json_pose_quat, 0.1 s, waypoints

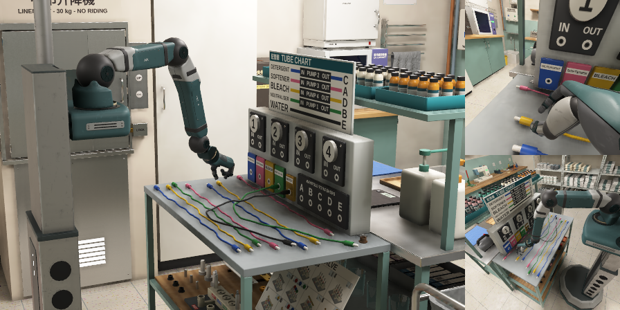R 604 312 44, 9 54 -84, 99 -17 -1, 11, tips 15 29 124, 16 65 125, 6 44 74. Camera -388 -2023 707, 40 89 -22, 91 -41 0
{"arm": {"position": [0.604, 0.312, 0.044], "rotation": [0.187, -0.732, -0.618, -0.218], "gripper": 0.011, "thumb": [0.015, 0.029, 0.124], "index": [0.016, 0.065, 0.125], "middle": [0.006, 0.044, 0.074]}}

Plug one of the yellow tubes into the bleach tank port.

{"arm": {"position": [0.605, 0.324, 0.023], "rotation": [0.184, -0.732, -0.620, -0.216], "gripper": 0.002, "thumb": [0.016, 0.038, 0.122], "index": [0.017, 0.056, 0.123], "middle": [0.006, 0.044, 0.073]}}
